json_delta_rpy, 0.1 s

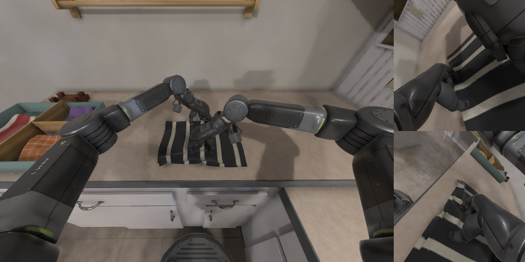R 411 -16 16, 0 -1 -100, 0 100 -1, 43, tips 15 7 125, 15 87 126, 7 43 75, -10 40 66, -21 39 60. L 577 -17 20, 12 1 -99, 0 100 1, 43, tips 15 -7 124, 15 -87 125, 7 -44 74, -10 -40 66, -21 -39 60. Base. Head 0 42. Camera 92 -1 436, 72 0 -69, 0 -100 0

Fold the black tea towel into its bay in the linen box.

{"right": {"position": {"x": -0.1, "y": -0.4, "z": -1.2}}, "left": {"position": {"x": -0.3, "y": 0.1, "z": -1.5}}}
